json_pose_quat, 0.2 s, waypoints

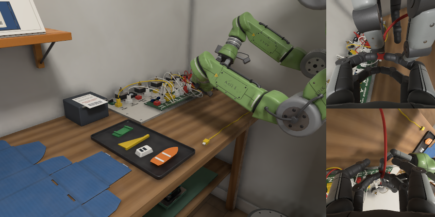R 447 -36 116, 14 54 -83, -34 81 47, 48, tips 18 -31 146, 18 33 147, -18 9 143, -18 -7 143. L 479 -13 87, 43 -73 -54, -86 -15 -48, 10, tips 18 13 130, 18 -13 130, -18 -6 132, -18 5 132. Base. Camera -28 831 416, 60 -69 -41, -75 -66 1
{"right": {"position": [0.447, -0.036, 0.116], "rotation": [0.114, -0.149, 0.945, 0.268], "gripper": 0.048, "thumb": [0.018, -0.031, 0.146], "index": [0.018, 0.033, 0.147], "middle": [-0.018, 0.009, 0.143], "ring": [-0.018, -0.007, 0.143]}, "left": {"position": [0.479, -0.013, 0.087], "rotation": [0.102, 0.595, -0.643, 0.471], "gripper": 0.010, "thumb": [0.018, 0.013, 0.130], "index": [0.018, -0.013, 0.130], "middle": [-0.018, -0.006, 0.132], "ring": [-0.018, 0.005, 0.132]}, "base": [0.000, 0.000, 0.000]}

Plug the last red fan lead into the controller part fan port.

{"right": {"position": [0.447, -0.036, 0.117], "rotation": [0.114, -0.150, 0.945, 0.269], "gripper": 0.049, "middle": [-0.018, -0.009, 0.134], "ring": [-0.018, 0.010, 0.133]}, "left": {"gripper": 0.000, "thumb": [0.018, 0.011, 0.130], "index": [0.018, -0.011, 0.130], "middle": [-0.018, -0.003, 0.131], "ring": [-0.018, 0.003, 0.131]}}
